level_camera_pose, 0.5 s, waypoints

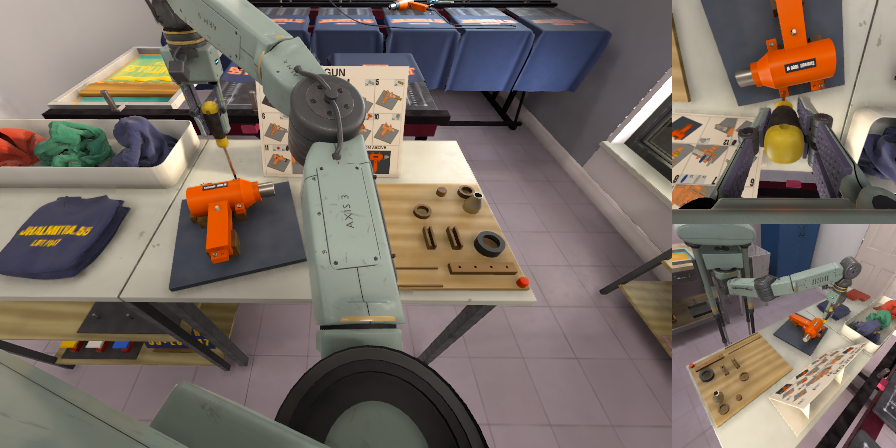R -266 303 540, 0 100 -6, -100 -1 -5, 30. Base. Head 20 50. Camera 537, 0 77 64, 100 0 0
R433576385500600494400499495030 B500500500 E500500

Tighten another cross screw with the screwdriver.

R433577385500600494401499490022
